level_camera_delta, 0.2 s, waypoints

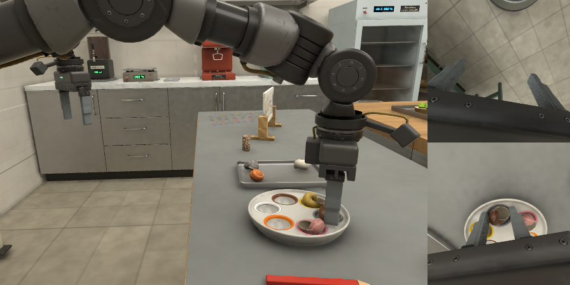R 182 238 441, 0 100 0, -35 0 -94, 36. L -371 153 818, 0 100 0, -73 0 68, 110. Camera 269, -1 27 96, 100 2 0

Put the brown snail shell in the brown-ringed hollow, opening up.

R500495500500500500498 L500500500
